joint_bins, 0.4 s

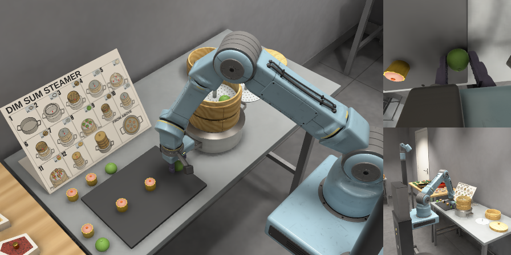R joints -25 54 0 101 -7 29 18, 534 221 26, 0 0 -100, -1 -100 0, 37. Torso joints 535. Base. Camera -119 817 1085, 49 -51 -70, -72 -70 1

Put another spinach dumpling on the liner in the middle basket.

130 102 128 131 121 155 119 131 128 128 128 128
